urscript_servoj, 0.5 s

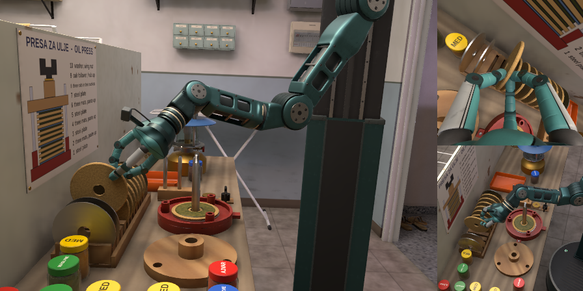R joints 55 28 77 31 -58 83, 453 -504 145, 20 -69 -70, -95 -32 5, 5, tips 0 -16 153, 7 4 150, -7 4 150. Torso joints 739. Base. Camera 1172 -85 374, -95 -25 -20, -26 96 4
servoj([0.9543, 0.4834, 1.3370, 0.5396, -1.0058, 1.4448])
rq_move(247)
set_thumb([0.000, -0.016, 0.153])
set_index([0.007, 0.004, 0.150])
set_middle([-0.007, 0.004, 0.150])
set_torso([0.739])
set_base([0.000, 0.000, 0.0000])

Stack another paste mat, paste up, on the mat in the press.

servoj([0.8959, 0.4545, 1.6626, 0.3823, -1.4552, 1.3439])
rq_move(255)
set_thumb([0.000, 0.000, 0.145])
set_index([-0.006, -0.004, 0.141])
set_middle([0.006, -0.003, 0.141])
set_base([0.000, 0.000, 0.0002])
